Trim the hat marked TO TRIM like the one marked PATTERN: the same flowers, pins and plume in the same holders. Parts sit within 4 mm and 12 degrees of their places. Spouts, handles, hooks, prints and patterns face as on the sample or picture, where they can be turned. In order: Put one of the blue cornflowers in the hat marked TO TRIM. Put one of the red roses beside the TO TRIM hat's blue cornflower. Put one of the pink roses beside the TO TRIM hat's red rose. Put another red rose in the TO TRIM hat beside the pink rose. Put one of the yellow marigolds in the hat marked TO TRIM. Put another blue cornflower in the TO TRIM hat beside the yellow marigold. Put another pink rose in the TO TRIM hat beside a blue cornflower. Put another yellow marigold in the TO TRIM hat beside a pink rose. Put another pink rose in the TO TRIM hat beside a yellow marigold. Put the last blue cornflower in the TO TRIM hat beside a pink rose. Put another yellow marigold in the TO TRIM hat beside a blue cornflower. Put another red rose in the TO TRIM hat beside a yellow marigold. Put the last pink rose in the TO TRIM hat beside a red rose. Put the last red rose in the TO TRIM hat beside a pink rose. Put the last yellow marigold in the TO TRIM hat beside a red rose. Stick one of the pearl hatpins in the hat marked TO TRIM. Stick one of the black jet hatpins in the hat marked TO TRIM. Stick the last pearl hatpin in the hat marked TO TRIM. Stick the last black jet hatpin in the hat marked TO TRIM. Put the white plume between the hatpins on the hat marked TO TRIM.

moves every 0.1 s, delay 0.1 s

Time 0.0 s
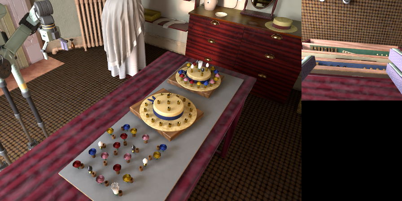C539 R370648534500600500549500587120e315627594

hold
B502501500
B508505499
B517511497
B525516496
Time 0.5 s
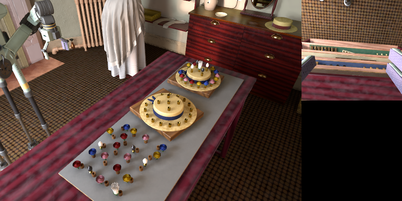C539 R373647534500600500550500587120e319627594

B533521495
B540525495
B545528494
B549531493
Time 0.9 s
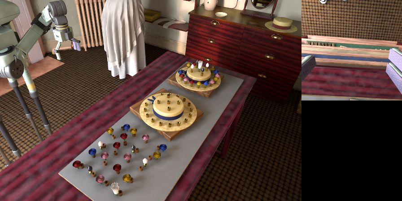C539 R390648533500600500551500586120e333627594

B554533492
B557535492
B557535492
B557536492
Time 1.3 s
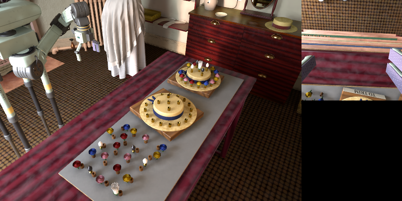C539 R422648530500600500553500585120e369627592

B557536492
B555534492
B551532492
B546528493
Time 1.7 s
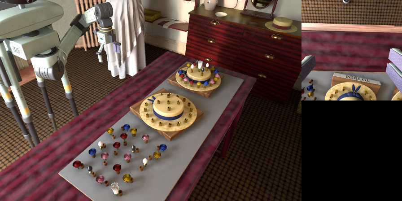C539 R447648527500600500555500584120e392627591

B540525494
B534521495
B527517496
B519512498
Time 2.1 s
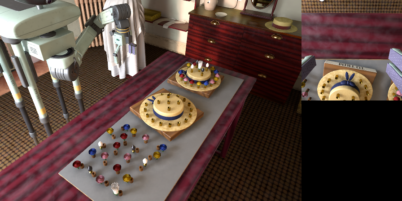C539 R466648524500600500556500583120e415627589

B510507499
hold
hold
R499500495500500499460e498495499 B500500500
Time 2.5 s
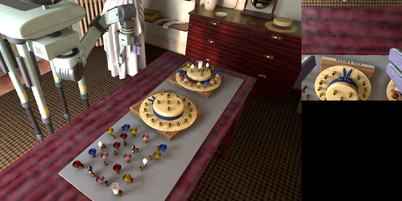C539 R471648524500600500557500582120e421627588

R500502488499501499460e496489497
R500504478499501499460e498483494
R499505469499502498460e506484491
R499506461498502497460e518490488
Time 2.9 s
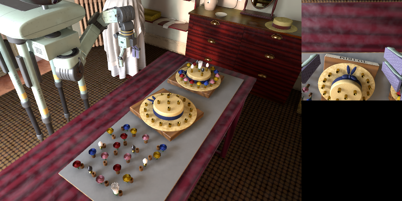C539 R471649517501600499558500582104e421622586

R500507456498502498460e529496486
R499507455498502498460e535499483
R499507454498501498460e535500481
R499508453497501497467e540505476
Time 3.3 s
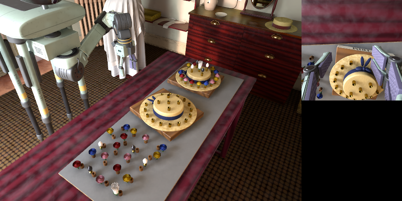C539 R471652495505600497560500580063e436619578

R499508453497502497500e537502474
R499507454497502498500e531496472
R498507454498502498500e535502468
R499507454498502498500e534503466
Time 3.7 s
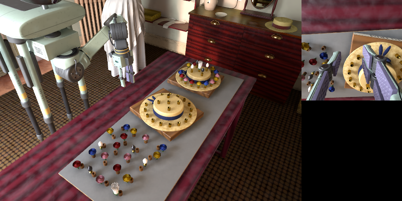C539 R471655478508599494562500579040e448618569

R499507458497501498500
R499505463497501497500
R499504470498502497500e517501477
R500503480e516508483
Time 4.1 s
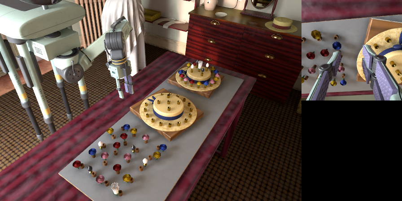C539 R470658459512599491564499577040e462618553

R501503488499501499500e512510489
R500501495e506506496
R500500499499500500500
hold
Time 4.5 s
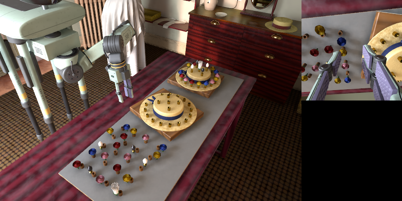C539 R470659456513599490565500576040e465620549

R500500500
R500501499
R500507497500501500500
R500515493500502500500
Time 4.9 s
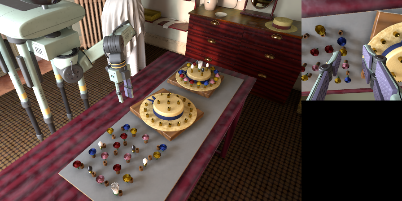C539 R470660455512599489565500576040e466621549

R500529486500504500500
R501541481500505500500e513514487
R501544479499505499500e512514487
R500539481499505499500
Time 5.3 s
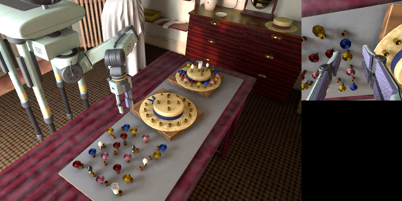C539 R471675448512599489570500572040e471626544

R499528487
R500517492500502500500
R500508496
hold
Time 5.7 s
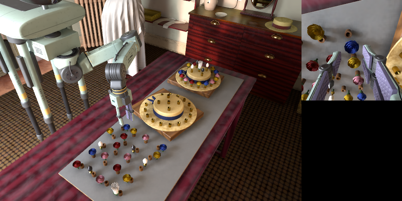C539 R471684444512599488572500569040e473630541

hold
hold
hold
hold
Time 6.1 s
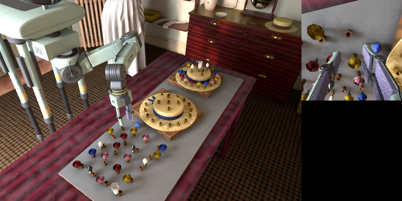C539 R471684443512599488572500569040e474630540

R501500501501497501500
R502500501502492502500
R503500501504488503500
R504501503505485504500
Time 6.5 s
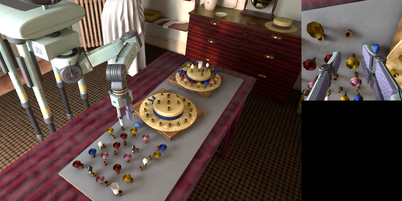C539 R471684444510599491567500575040e474630540

R505501503506483505500e500489490
R506501504505483506500
R506501504505483506500
R506501503504483506500
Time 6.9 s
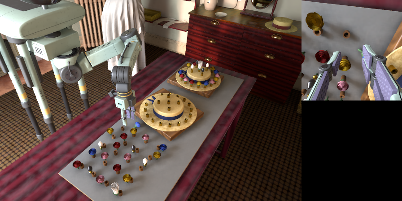C539 R474685446502600502543498590040e474626535

R506501503504483506500
R506501504504483506500
R506501503503483507500
R506501503502483507500e500500500
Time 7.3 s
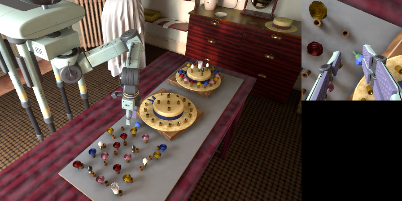C539 R476685447493600506522496598040e475626533

R506501503502484507500e499499501
R506501503502483507500
R506501503501483507500
R506501503500483507500
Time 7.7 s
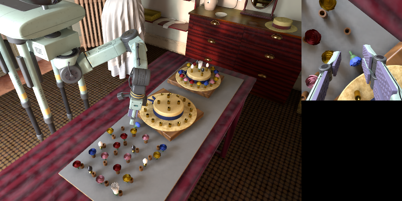C539 R479686448480598505497494600040e475626534

R506501503500483508500
R506501503500483508500
R506501502499483507500
R506501502499483507500e498504510
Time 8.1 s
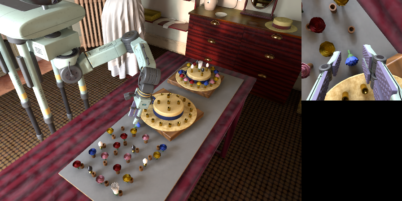C539 R482686449468595497469493595040e475630538

R507500502498483507500e497504512
R506500502498483507500e497505512
R505501502497484507500e496506514
R504501502497485506500
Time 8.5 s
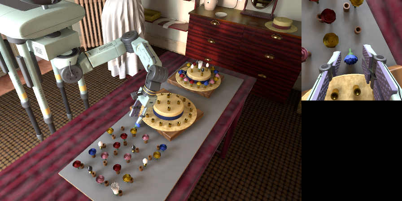C539 R484686450461591486449491586040e474632541

R503500501498488505500
R501500500498493503500
R501500500499497501500
hold
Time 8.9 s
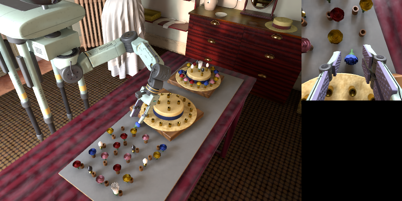C539 R485686451458588477437490577040e472634546

R500500500
hold
R500501500501500500500
R501504500504500501500
R502507500508499501500
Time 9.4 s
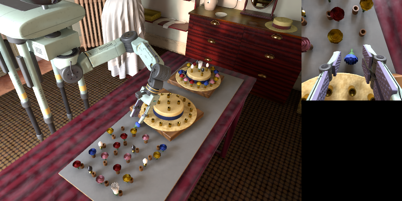C539 R485687451457588479437488577040e473634545

R502509499510499501500
R502509499510499501500
R500511500
R499514502502500500500
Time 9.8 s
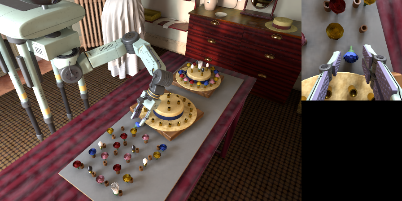C539 R486691451456589490437477574040e475632539

R498513503
R498511502
R499508502
R499506501
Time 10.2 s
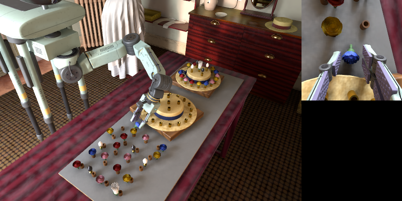C539 R485696452456589490437477574040e475635540

R500504501
R500503500
R500501500
hold
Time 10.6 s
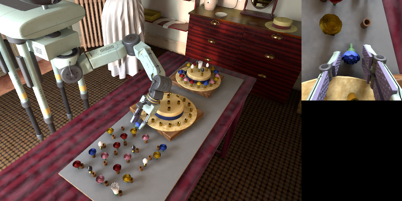C539 R485697452456589490437477574040e475636540

R500500500500500500482
hold
hold
hold
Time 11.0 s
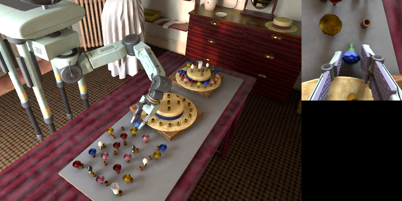C539 R485697452456589490437477574031e475636540

hold
hold
hold
hold
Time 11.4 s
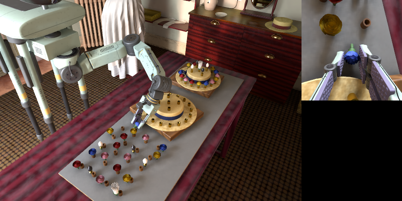C539 R485697452456589490437477574027e475636540

R500497500500500500493
R500494500e499493498
R500489501502500497500
R500484501504501493500
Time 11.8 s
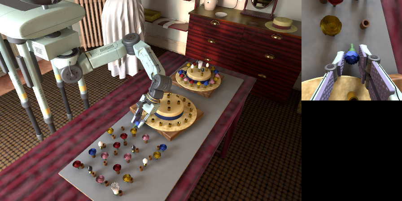C539 R485695452458590491436477574025e475633540

R501481504507501489500e496485498
R503480509509502486500e496486498
R504481514510502484500e496489500
R505482517510502484500e493484502
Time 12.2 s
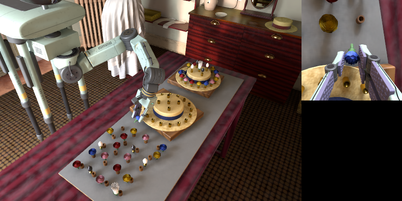C539 R486686456476597504434481573025e473626539

R506486519510501485500e492484503
R506487521511501484500e494490504
R505488521511502484500e494489504
R506488522510502484500e490481503
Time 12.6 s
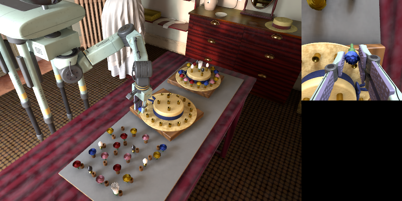C539 R488681464500598519432486572025e470621541

R506489522510501485500e490483504
R505490522510501485500e495495504
R506491522511502485500e495494502
R506492522511502485500e491486502
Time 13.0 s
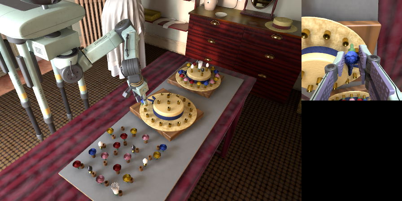C539 R491676474523591534431491572025e466616543

R504494518510501485500
R504497515509501486500
R503500509507501490500e498494496
R501502504504501494500e503503497
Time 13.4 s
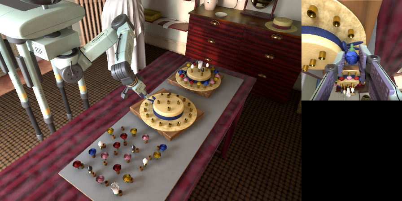C539 R493674480539581544431495572025e463610543

R500502501502500497500e504504498
hold
R500500500
hold
R500501500
R500507500499501498500
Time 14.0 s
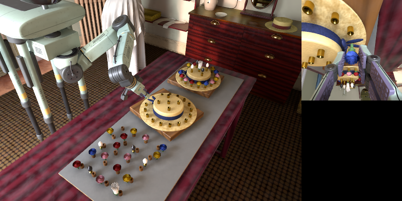C539 R493675481543578546431496572025e464611542

R500513500497502497500
R500515500
R499513500
R499510500
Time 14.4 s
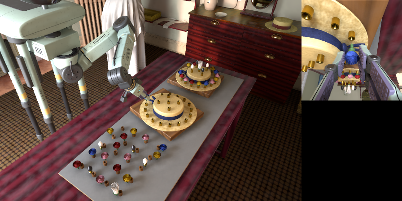C539 R493679481545578543432499573025e465613543

R500508500
R501507500
R500507500
R500506500
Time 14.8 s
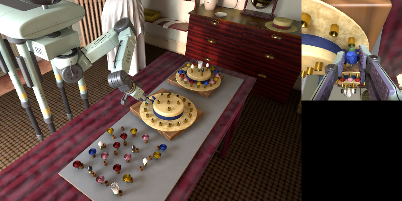C539 R493684481545578543432499573025e466616543

R500505500
R500503500
R500502500
hold
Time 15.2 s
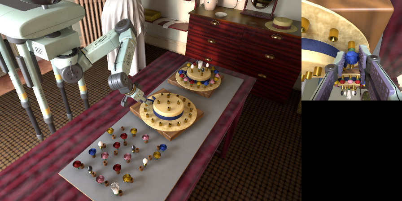C539 R493685481545578543432499573025e467616542

R500501500
hold
hold
R500501500500500500513
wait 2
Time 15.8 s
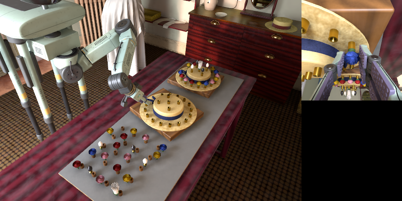C539 R493686481546578543432499573030e467616542

hold
hold
hold
R500498500
R500493500
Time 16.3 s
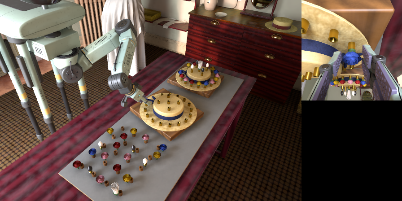C539 R493686481545578543432499573038e467617542

R499486498499502500500e494492503
R498478495498505502500e491489506
R494478487498509504500
R488485474497513505500
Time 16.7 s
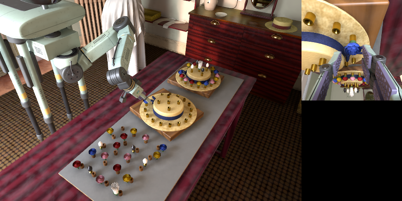C539 R491678478546580538437499578038e464613544

R484493464496516506500
R482498461496517507500e509505485
R482502462496516507500e510506483
R481504461496516507500e511508481
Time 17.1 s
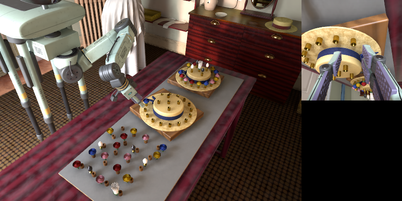C539 R484676462546586522458499591038e468615538

R482504461497517507500e512509479
R482504462498517507500e512510478
R482505462498516508500e511510477
R482505462498516508500
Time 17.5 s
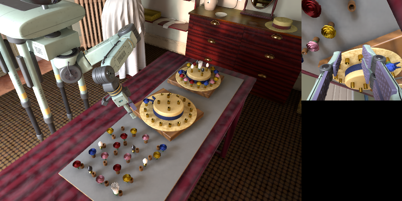C539 R476678445539592508482499598038e473619528

R481504462499516508500
R481504462499517508500
R482506463499517508500e507510472
R482506463500516507500
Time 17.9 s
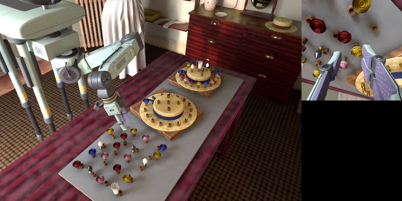C539 R469680430530595500504499600038e477623519

R484506468501515507500
R487508474501515507500
R491508481500513506500
R495506490500509504500
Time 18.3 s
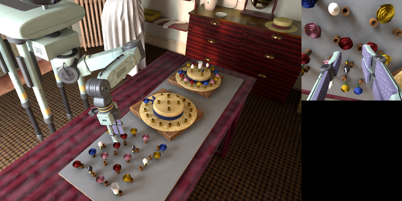C539 R463683416519598495528500596038e480629505

R498504495500505502500
R499502498500502501500
hold
hold
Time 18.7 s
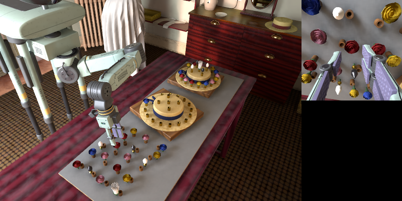C539 R462684415516599494533500595038e480631504

R500506501
R500512500
R500516500
R500516500e501504500
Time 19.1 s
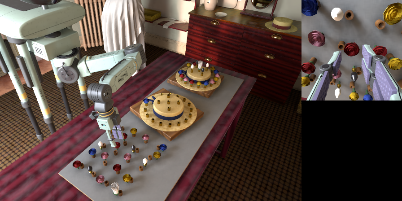C539 R462689415516599494533500595038e481633504

R500514500
R500510500
R500507500
R500504500
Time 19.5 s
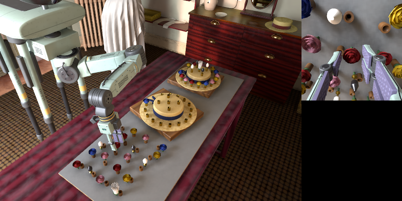C539 R462693415516599494533500595038e481634504

hold
hold
R500500500500500500484
hold
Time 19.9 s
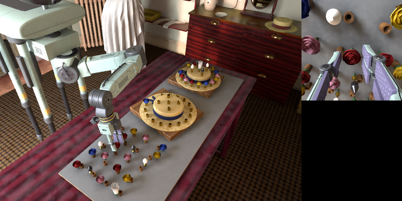C539 R462694415516599494533500595037e481635504

hold
hold
hold
hold
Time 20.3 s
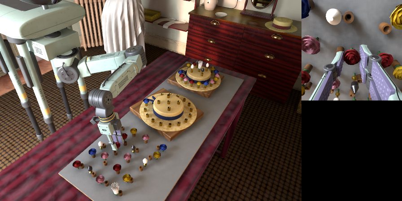C539 R462694415516599494533500595027e481635504

hold
hold
R500496500500500500494
R500491500500501500500
